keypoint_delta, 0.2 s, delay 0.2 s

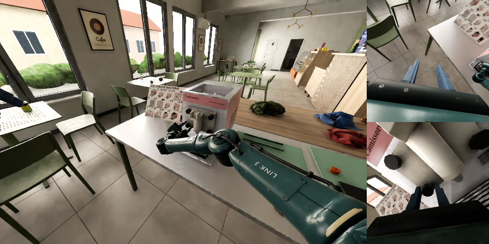R 25 375 604, 54 -1 84, 70 56 -44, 34. L -471 117 303, -13 77 63, 98 0 20, 43. Base. Camera 529, 0 50 86, 100 0 0

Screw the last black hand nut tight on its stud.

R500500501491550506512448491 L500500500 B500500500
